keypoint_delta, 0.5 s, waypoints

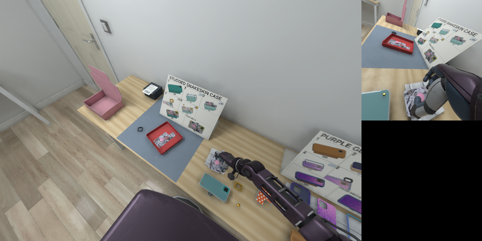R 194 675 219, -27 96 -6, -29 -2 96, 24, tips 14 14 91, 13 65 92, 6 37 63, -8 34 55, -18 33 50. Base. Camera 770, 0 80 60, 100 0 0

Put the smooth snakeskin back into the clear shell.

R504503534529502487502504473t500500500i500500500m500500500r500500499l500500500 B500500500
